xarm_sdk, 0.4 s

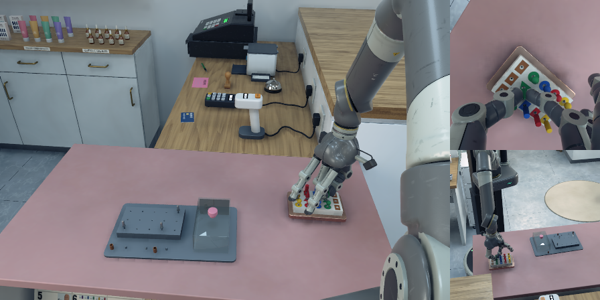R 603 -211 67, -2 7 -100, -32 94 7, 3, tips 0 -15 176, 30 99 175, 0 11 178, -30 99 175. Base. Camera -74 253 697, 81 -21 -55, -24 -97 1
arm.set_servo_cartesian([603.1, -211.2, 66.6, 175.9, 0.0, -161.0])
arm.set_gripper_position(14)
arm.move_thumb(0.0, -15.1, 175.6)
arm.move_index(30.3, 98.8, 175.2)
arm.move_middle(0.0, 10.7, 178.1)
arm.move_ring(-30.3, 99.4, 174.9)
base.move(0.0, 0.0, 0.0)

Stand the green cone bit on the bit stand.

arm.set_servo_cartesian([603.3, -211.3, 62.3, 175.9, 0.1, -161.0])
arm.set_gripper_position(0)
arm.move_thumb(0.0, -8.3, 172.9)
arm.move_index(30.3, 99.6, 174.7)
arm.move_middle(0.0, -0.3, 173.4)
arm.move_ring(-30.3, 99.6, 174.8)
